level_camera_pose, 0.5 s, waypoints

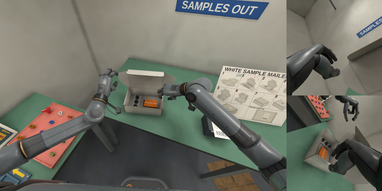R 130 519 422, -6 93 35, -94 -16 29, 28, tips 16 25 123, 26 69 125, 6 69 125, -13 40 66. L -146 404 455, 20 46 87, 3 88 -47, 28, tips 16 -25 124, 26 -69 124, 6 -68 124, -13 -40 67. Base. Head 3 50. Camera 647, 0 77 64, 100 0 0
R532630355494593535406484529028t500500500i500500500m500500500r500500500 L463601364520546587503588453028t500500500i500500500m500500500r500500500 B500500500 E500500

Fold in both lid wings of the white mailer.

R539618359482595524437470572028m500501500 L459600372538579547502551414028t500499500
